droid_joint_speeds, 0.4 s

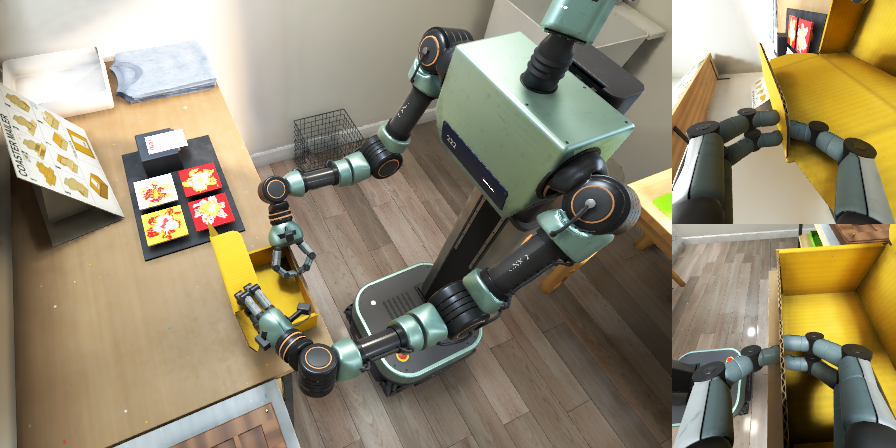R joints 14 1 80 54 -91 5, 504 -62 44, 4 79 -61, 100 -5 0, 0, tips 0 -9 128, 12 6 129, -12 6 129. L joints 33 0 66 71 -75 -80, 660 21 208, 31 -92 -26, 0 27 -96, 4, tips 0 11 130, 12 -12 131, -12 -8 129. Torso joints 747. Base. Camera 700 420 1028, -30 -49 -82, -90 43 7

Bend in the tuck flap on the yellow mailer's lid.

[0.00, 0.00, 0.06, 0.00, -0.03, 0.04, 1.00, 0.000, 0.000, 0.000, 0.000, 0.000, 0.000, 0.000, 0.000, 0.000, -0.03, 0.05, 0.16, 0.04, -0.11, 0.54, 0.81, 0.000, 0.027, -0.001, 0.000, -0.031, -0.002, 0.000, -0.029, 0.003, 0.000, 0.000, 0.000, 0.000]
